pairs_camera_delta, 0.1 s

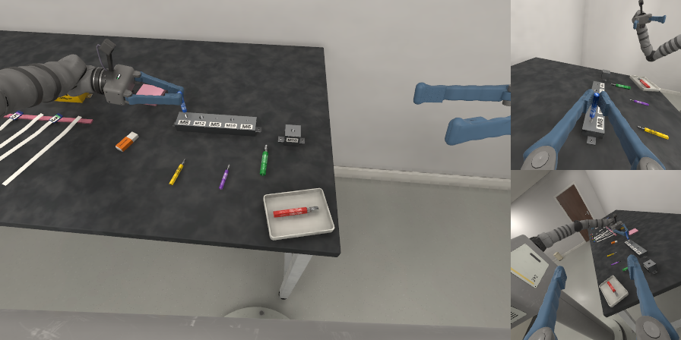R 260 -86 385, -97 1 23, 18 -56 81, 124. L -199 -192 694, 98 15 15, -4 82 -57, 9. Camera 565, 0 -56 -83

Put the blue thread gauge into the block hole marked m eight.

R: position x=+0 y=+0 z=+0 | L: position x=+0 y=-2 z=-1 rotation rx=+0.5 ry=+2.1 rz=+2.9 grip=-4
